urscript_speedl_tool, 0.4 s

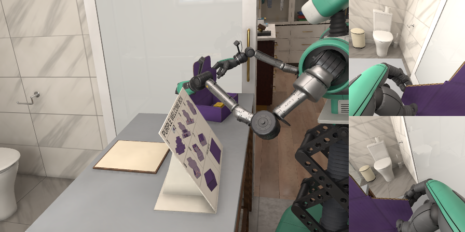R 192 493 1763, -59 64 -49, -64 0 77, 32, tips 15 23 125, 24 70 125, 7 71 125, -10 40 66, -21 39 59. L 30 495 1503, 19 65 74, 97 0 -24, 32, tips 15 -23 125, 24 -70 125, 6 -70 125, -10 -40 66, -22 -39 60. Base. Camera 645, -3 38 93, 100 8 0

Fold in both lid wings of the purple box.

speedl(in_tool([0.000, 0.000, 0.000, 0.00, 0.00, 0.00]), a=5) # right
rq_move(196) # right
set_thumb([0.000, 0.012, -0.003]) # right
set_index([0.000, -0.014, -0.001]) # right
set_middle([0.000, -0.010, 0.000]) # right
set_ring([0.000, 0.000, 0.000]) # right
set_little([0.000, 0.000, 0.000]) # right
speedl(in_tool([-0.001, -0.001, 0.001, 0.00, 0.00, 0.00]), a=5) # left
rq_move(202) # left
set_thumb([0.000, -0.019, 0.000]) # left
set_index([0.000, 0.015, 0.002]) # left
set_middle([0.000, 0.016, 0.001]) # left
set_ring([0.000, 0.000, 0.000]) # left
set_little([0.000, 0.000, 0.000]) # left
set_base([0.000, 0.000, 0.000])
